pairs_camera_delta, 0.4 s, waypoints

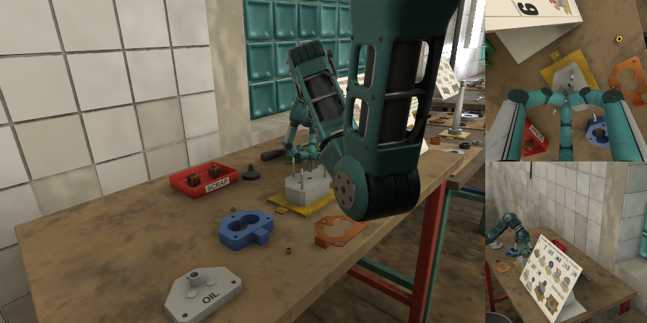R 163 -8 706, 9 89 44, -31 44 -84, 7, tips 0 -11 136, 9 5 136, -12 7 136. Base. Camera 346, -8 -94 -34

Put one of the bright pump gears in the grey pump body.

position x=+0 y=+2 z=+0 rotation rx=+0.1 ry=+0.0 rz=+0.0 grip=-7 thumb thumb_x=+0 thumb_y=+5 thumb_z=-2 index index_x=-11 index_y=-3 index_z=-8 middle middle_x=+13 middle_y=-9 middle_z=-13 | base forward=+0 left=+0 turn_left=+0.0
